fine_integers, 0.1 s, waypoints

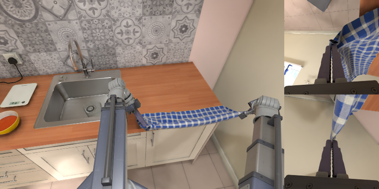R 784 -123 1035, 60 -2 -80, 51 78 36, 3. L 381 297 1036, 6 -60 -80, 78 53 -34, 2. Camera 26 49 1689, 56 41 -72, 59 -81 0
78432,-12342,103550,8427,23668,2535,281,38089,29666,103551,11441,24497,-7809,245

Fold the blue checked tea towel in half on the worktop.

78392,-12368,105389,8508,23822,2538,536,38023,29631,105365,11501,24588,-7620,0
